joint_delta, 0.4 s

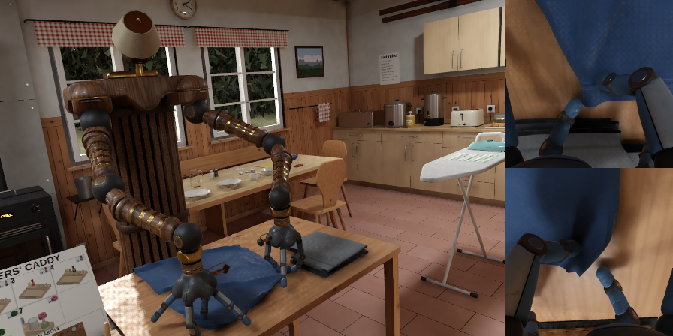R joints 16 59 -67 39 54 -79 66, 857 -197 822, -1 0 -100, 71 -71 -1, 40, tips 0 -30 179, 146 0 158, 0 30 178, -146 0 158. L joints 35 68 -103 71 72 -72 90, 758 216 821, -1 1 -100, -67 -74 0, 36, tips 0 27 179, 144 0 160, 0 -28 179, -148 0 156. Torso joints 451. Base. Camera 1796 -564 1481, -82 53 -20, 56 82 -10

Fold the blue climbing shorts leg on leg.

R500500500500500500500501t500500501i500500500m500500500r500500500 L505500501508495502504499i503500498m500500500r501500500 B500500500
